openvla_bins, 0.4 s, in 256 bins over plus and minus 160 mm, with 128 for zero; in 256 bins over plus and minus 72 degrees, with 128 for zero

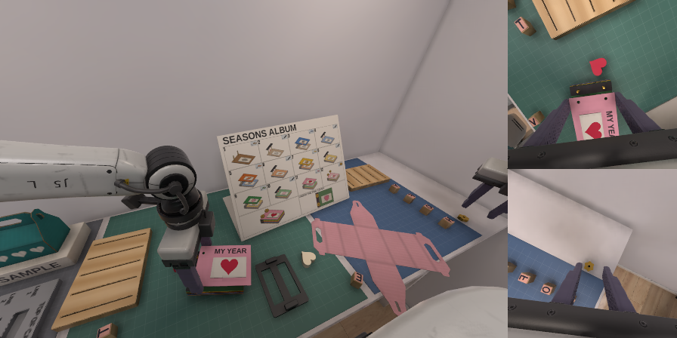R 668 116 517, 26 64 72, 63 46 -63, 42. L -118 214 399, 0 81 58, -2 -58 81, 90. Base. Head -26 36. Camera 1263, 0 -81 -58

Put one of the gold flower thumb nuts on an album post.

130 132 139 127 130 128 83 119 131 130 127 127 128 167 128 128 128 128 128
